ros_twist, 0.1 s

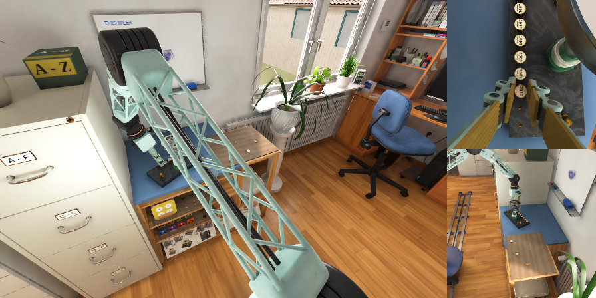R 963 32 67, 5 -29 -96, -99 -16 0, 22. Base. Camera 53 164 817, 66 -42 -62, -54 -84 0

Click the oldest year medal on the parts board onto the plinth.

twist: {linear: {x: 0.002, y: -0.002, z: -0.023}, angular: {x: 0.00, y: 0.00, z: 0.00}}
gripper: {position: 0.011}
cmd_vel: {linear: {x: 0.000, y: 0.000}, angular: {z: 0.00}}
